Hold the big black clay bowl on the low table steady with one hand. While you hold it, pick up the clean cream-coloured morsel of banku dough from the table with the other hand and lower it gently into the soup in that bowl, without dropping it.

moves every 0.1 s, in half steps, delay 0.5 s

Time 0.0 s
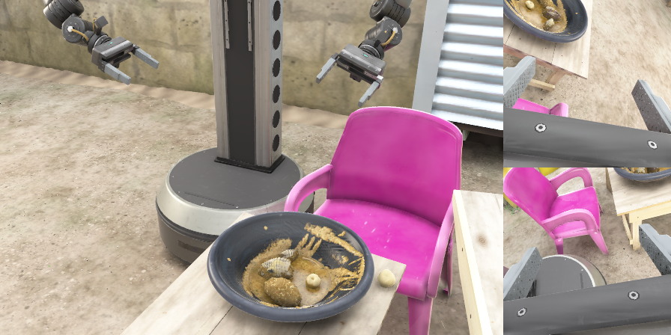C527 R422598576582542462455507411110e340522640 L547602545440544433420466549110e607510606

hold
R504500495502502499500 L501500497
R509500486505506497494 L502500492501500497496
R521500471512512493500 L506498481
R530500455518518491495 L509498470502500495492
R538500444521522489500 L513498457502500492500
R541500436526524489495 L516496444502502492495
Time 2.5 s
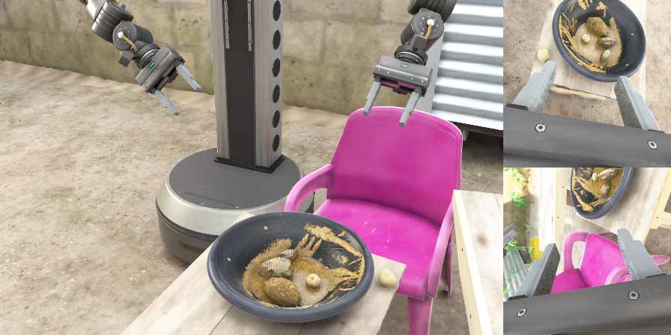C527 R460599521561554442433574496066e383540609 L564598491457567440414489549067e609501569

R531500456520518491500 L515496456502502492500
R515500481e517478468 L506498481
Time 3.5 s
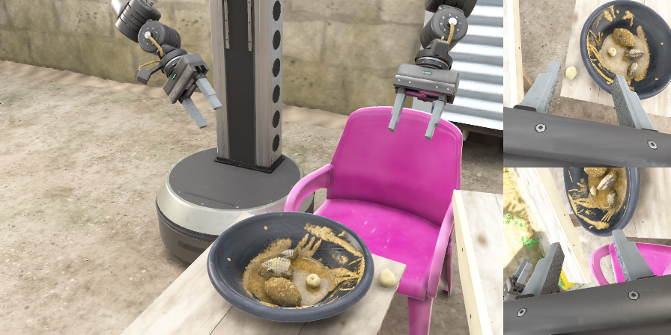C527 R474599501553562442447578535056e404531589 L571596471465574443414498550058e604502557

Re491482482
R500498500e492480481
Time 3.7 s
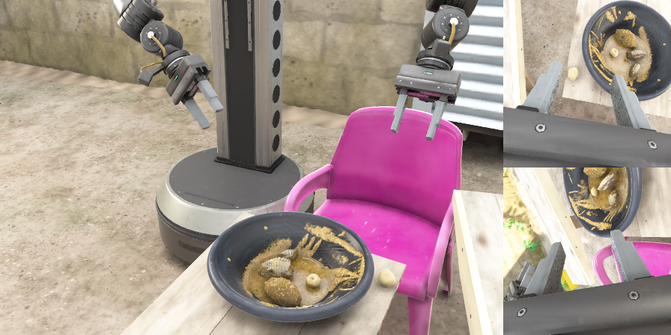C527 R477599497552564443452577542052e410528585 L572596468466575443413499550055e602502555

Re495480482
R502500499500500500497e501482484 L502502499
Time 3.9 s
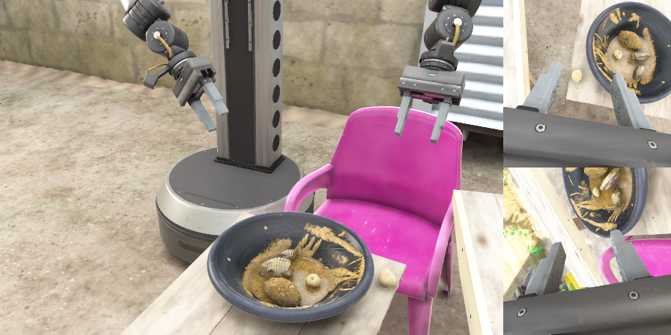C527 R478600496551565443454576545052e412525582 L572597467466575443414499550055e602503554

R504500491504504498500e518484486 L502498495
R509500486505506497497 L502498492
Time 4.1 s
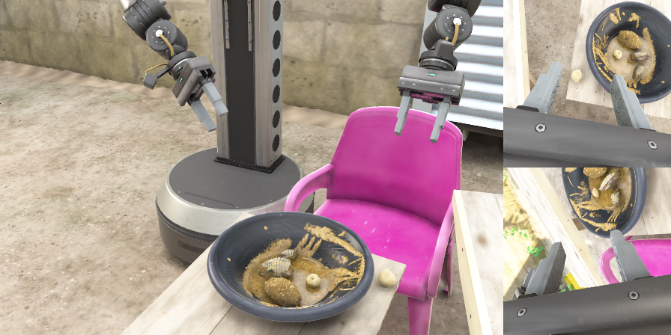C527 R477599496551564443454577545052e411523581 L572596467467575443414500550055e602502554

R508500489505504497500 L502498492
hold
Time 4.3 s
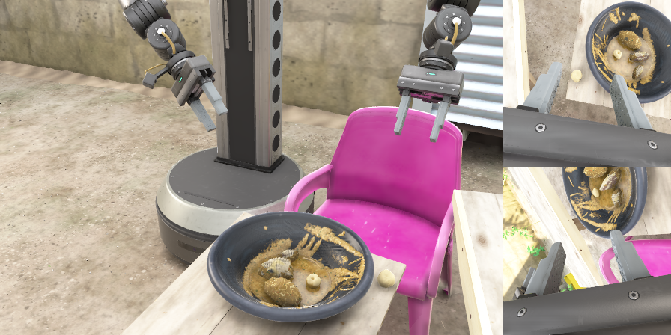C527 R478599496551564443454576545052e410521579 L572596467467575443414499550055e602502554

hold
L498498501501500497500
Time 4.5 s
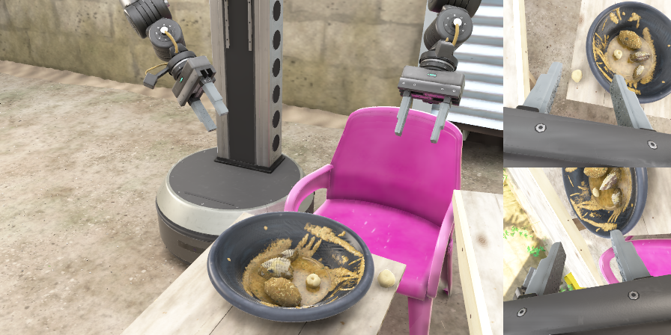C527 R478599495551565443455576547052e412520577 L572596467467575443414500550055e602503554

hold
L500500500500500500500
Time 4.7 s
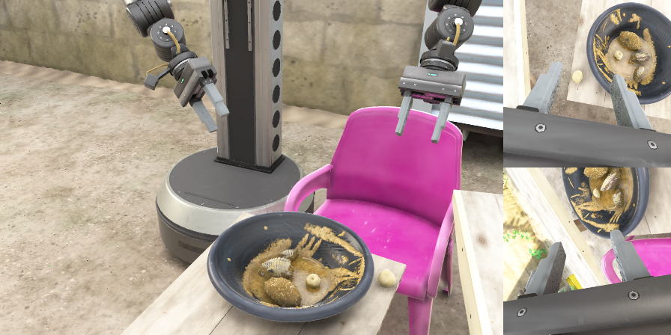C527 R479599494551565444456576548049e415519577 L572596466467575443413500550055e601503554

hold
hold
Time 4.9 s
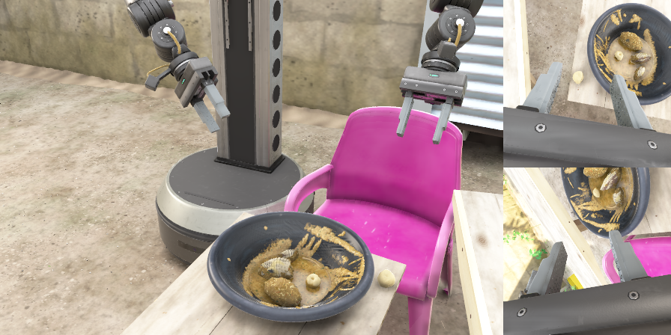C527 R479600494551565444456576549049e415519577 L573596466467575443414499550055e601503554

hold
hold
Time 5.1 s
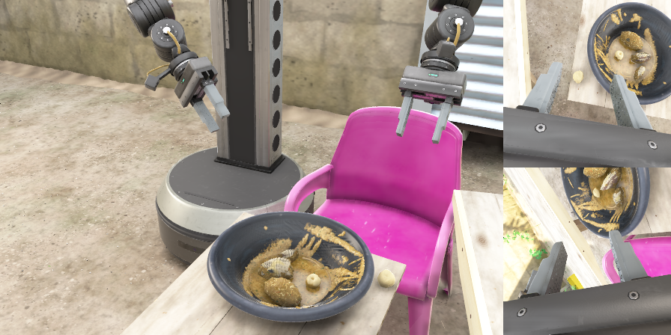C527 R479600494551565444456576549049e415519577 L572596466467576443414500550055e601503553

R500498500
hold
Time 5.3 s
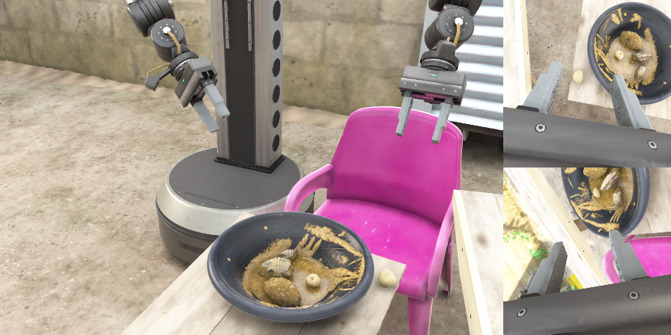C527 R479600494551565444456576549049e415519577 L572596466467576443414500550055e601503553

Re487506498 Le505502502
hold
Re478514496 L500498500e510502502
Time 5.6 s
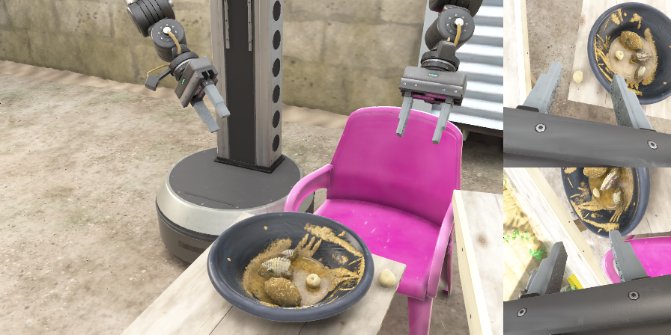C527 R479600494551565444456576549049e415519577 L572596466467575443414500550055e601503553

Re477514494 Le512502501
Re474516493 Le513504502
